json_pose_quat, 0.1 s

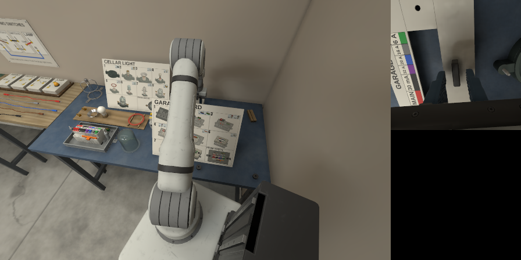R 276 -593 72, 0 0 -100, -96 -27 0, 32. Base. Head -64 51. Camera -43 82 760, 27 -56 -78, -90 -44 0
{"arm": {"position": [0.276, -0.593, 0.072], "rotation": [0.000, -0.796, 0.605, 0.000], "gripper": 0.032}, "base": [0.000, 0.000, 0.000], "head": [-1.117, 0.898]}

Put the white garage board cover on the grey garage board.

{"arm": {"position": [0.275, -0.592, 0.056], "gripper": 0.000}, "head": [-1.116, 0.898]}
